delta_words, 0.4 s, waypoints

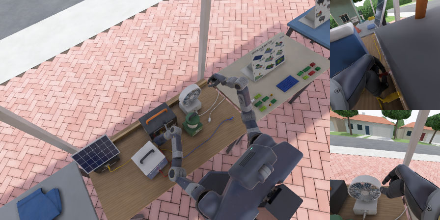R 183 1057 783, -59 80 5, -26 -25 93, 0, tips 15 35 125, 16 58 125, 6 43 74, -10 40 66, -22 39 60. L -244 1391 508, -32 91 25, 82 14 55, 0, tips 14 -37 106, 18 -57 108, 6 -46 63, -10 -43 56, -22 -42 50. Base. Camera 1426, -11 87 49, 99 13 0

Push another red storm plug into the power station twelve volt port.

R right 0 tipaway 0 open 1t500500500i500500500m500500500r500500500l500500500 L left 2 up 5 away 8 tipnear 1 tipleft 3 open 1t506477485i506524482m500500500r500500500l501501500 B500500500
